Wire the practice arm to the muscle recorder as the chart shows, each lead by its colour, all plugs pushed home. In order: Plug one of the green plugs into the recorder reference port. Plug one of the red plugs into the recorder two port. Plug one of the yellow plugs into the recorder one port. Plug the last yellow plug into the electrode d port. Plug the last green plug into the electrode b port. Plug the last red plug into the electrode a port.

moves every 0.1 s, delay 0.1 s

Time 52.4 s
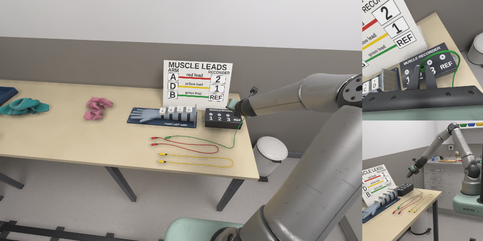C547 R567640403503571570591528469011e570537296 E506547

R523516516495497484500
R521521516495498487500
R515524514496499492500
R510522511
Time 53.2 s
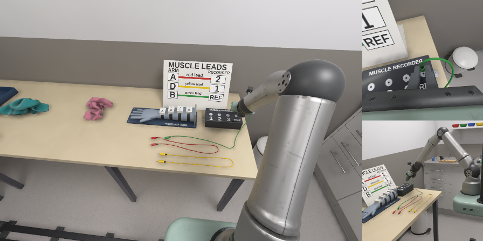C547 R580653413519574564596500472011e558544313 E506547

hold
hold
R500505499
R500510498500499499500
R501512499
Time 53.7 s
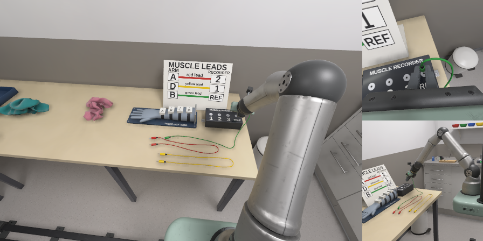C547 R580654412518575564596501472011e559544313 E506547

R500513499
R500513500
R500514500
R500514500e512509504
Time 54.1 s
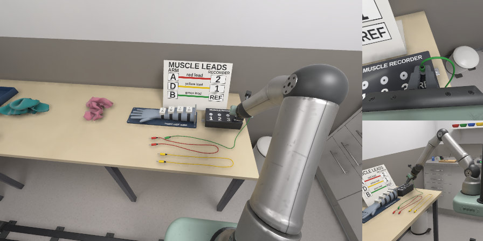C547 R580659412519574564596500472011e563547315 E506547

R500513500
R500511500
hold
hold
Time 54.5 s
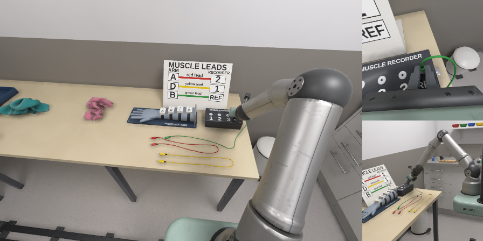C547 R581661412519573566596499472011e567549316 E506547

R500504500
R500500500
R500499500
hold
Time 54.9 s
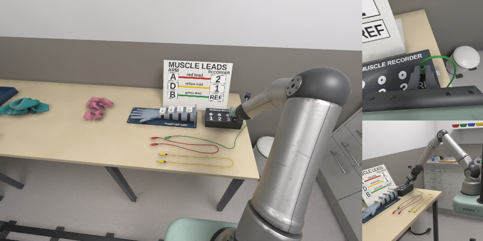C547 R580661412519574564596500472011e566549315 E506547

hold
R500498500500500500514
R500498500500500500510
hold
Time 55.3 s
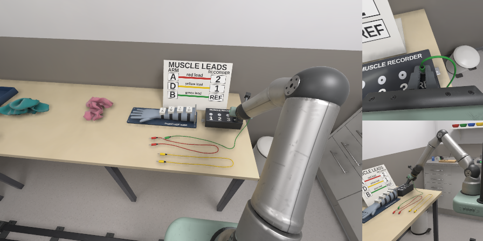C547 R580661412519574564596500472022e565549315 E506547

hold
R499501500
hold
hold
hold
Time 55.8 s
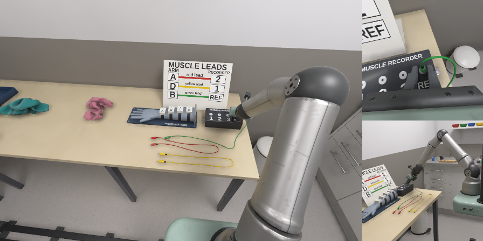C547 R580661412519574564596500473021e565548315 E506547

R498492492
R495483484
R489478477502501503500
R483481474503501507500
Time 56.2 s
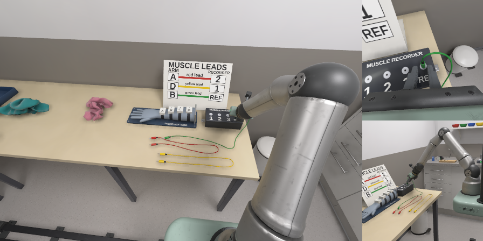C547 R578656407518574565596500472021e564545312 E506547

R479487476504501511500
R474493483505502515500
R472496488504502517500
R471498490504502518500
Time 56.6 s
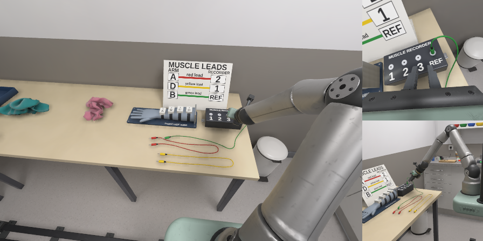C547 R568651398507572569593520470021e572540300 E506547

R470499491503502518500
R470499493501502519500
R469499494500501519500
R470501494499501519500
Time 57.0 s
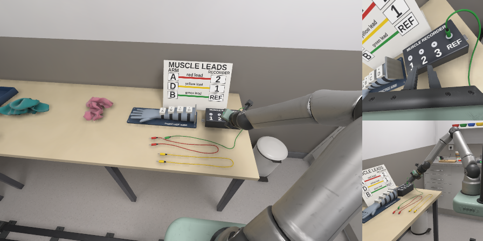C547 R554650394489569572583546468021e585544295 E506547

R470501494497501519500
R470501494496500519500
R470501495495500518500
R471502495493501517500
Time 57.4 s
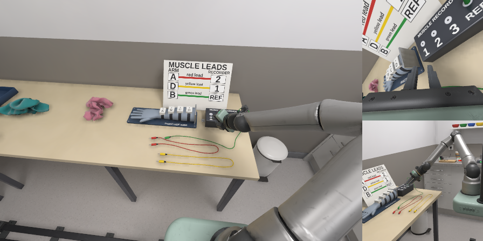C547 R541650392471566569566566464021e595552294 E506547

R470502495492500517500
R472502496492500516505
R474502497491500514500
R473502497490500513500
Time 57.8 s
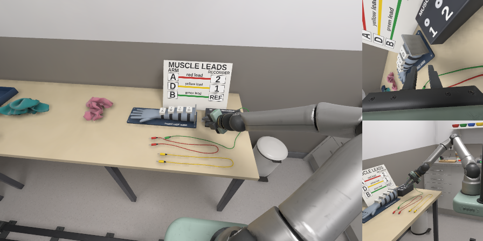C547 R528651390455565561548576455026e599558297 E506547

R473503496489500513497
R474503496488500513500
R474503497487500512500
R473503497487500511500
